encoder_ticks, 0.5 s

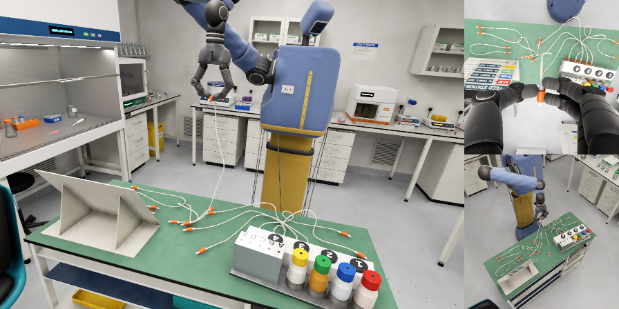R joints 139 37 -127 105 -75 32 57, 748 -266 561, 5 0 -100, -5 100 0, 6, tips 0 -16 159, 15 9 162, -15 15 161. Torso joints 920. Base. Camera 1572 50 718, -89 -25 -38, -29 95 6
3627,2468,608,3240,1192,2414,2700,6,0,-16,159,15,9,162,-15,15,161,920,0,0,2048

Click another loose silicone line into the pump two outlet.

3619,2441,661,3315,1216,2414,2823,0,0,-12,157,15,5,159,-15,11,159,920,0,0,2048
